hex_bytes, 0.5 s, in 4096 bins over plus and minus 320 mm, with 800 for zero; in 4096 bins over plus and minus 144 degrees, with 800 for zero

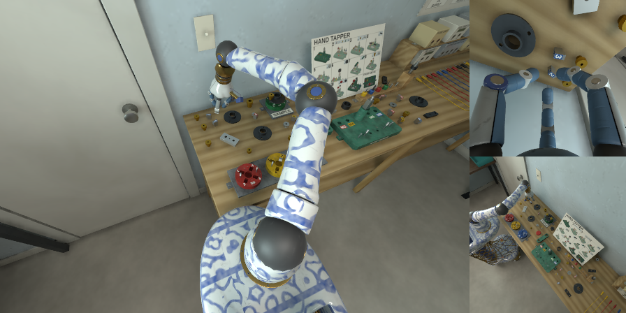R -68 572 665, -18 97 15, -93 -12 -35, 29, tips 0 -23 146, 19 11 146, -20 11 146. Base. Head -22 55. Camera 674, 0 82 57, 100 0 0

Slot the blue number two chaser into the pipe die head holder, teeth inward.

71F8D18B979382D62ECB0800800800800800800800800800800800800800800
